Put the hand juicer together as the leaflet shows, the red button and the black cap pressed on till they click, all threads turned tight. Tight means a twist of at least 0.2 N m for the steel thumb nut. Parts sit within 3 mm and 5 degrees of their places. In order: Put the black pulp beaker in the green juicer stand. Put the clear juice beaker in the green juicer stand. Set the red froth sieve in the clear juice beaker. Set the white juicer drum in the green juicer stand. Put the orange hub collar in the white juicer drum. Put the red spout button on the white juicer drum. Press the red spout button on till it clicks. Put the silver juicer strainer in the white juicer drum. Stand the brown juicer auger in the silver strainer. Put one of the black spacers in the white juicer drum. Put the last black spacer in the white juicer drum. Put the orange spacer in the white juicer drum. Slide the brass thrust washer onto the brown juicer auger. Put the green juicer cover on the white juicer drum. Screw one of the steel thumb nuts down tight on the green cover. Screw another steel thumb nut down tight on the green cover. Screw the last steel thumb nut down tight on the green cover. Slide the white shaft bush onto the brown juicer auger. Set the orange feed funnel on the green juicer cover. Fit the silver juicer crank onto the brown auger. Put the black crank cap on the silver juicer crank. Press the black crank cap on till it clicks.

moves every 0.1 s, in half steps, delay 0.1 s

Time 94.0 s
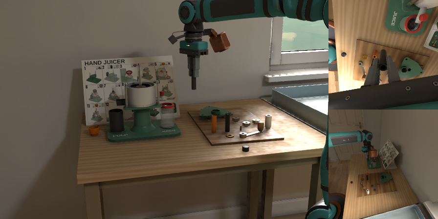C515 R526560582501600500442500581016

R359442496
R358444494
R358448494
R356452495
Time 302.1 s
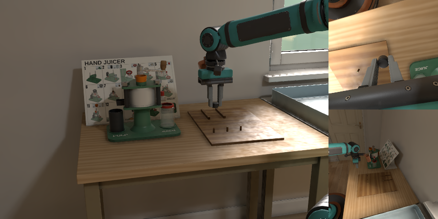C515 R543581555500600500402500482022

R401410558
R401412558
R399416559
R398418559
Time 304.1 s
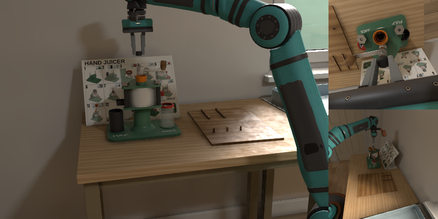C515 R476541595500600500402500482022

hold
hold
R505496497
hold
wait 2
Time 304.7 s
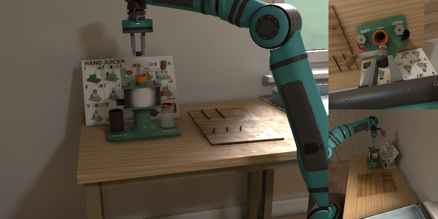C515 R477541595500600500402500482022

hold
R504510500
R507524501
R507538501
R506542499
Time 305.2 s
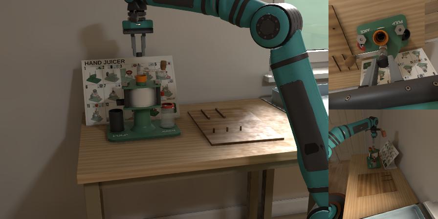C515 R477543595500600500402500482022

R504538498
R504528498
R502520499
R502514499
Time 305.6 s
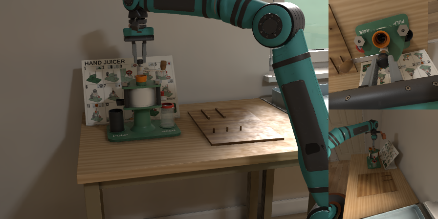C515 R477549595500600500402500482022

hold
R504504498
hold
hold
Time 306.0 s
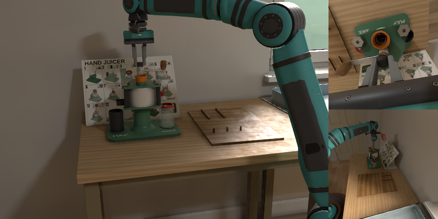C515 R477551595500600500402500482022

hold
R502498499500500500510
R502498499500500500508
hold
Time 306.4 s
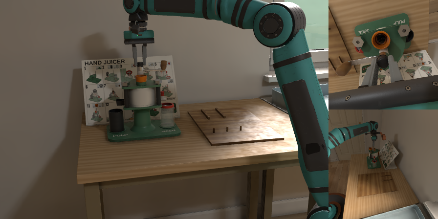C515 R477551595500600500402500482026

hold
hold
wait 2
R504488498
R504480498
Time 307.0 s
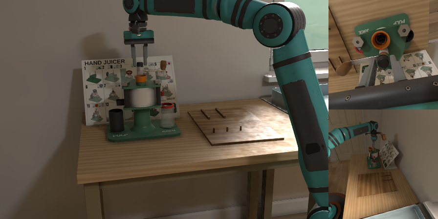C515 R477551595500600500402500482030

R504472498
R504472498
R504478498
hold
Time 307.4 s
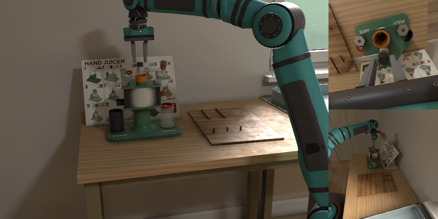C515 R477548595500600500402500482030

hold
R504496498500500500478
hold
hold
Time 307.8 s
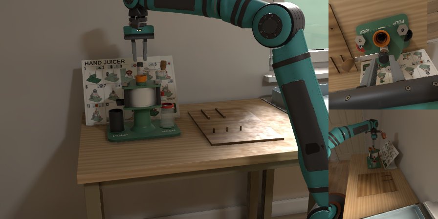C515 R478547595500600500402500482016

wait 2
R502504499
R502512499
R502520499
R503524496
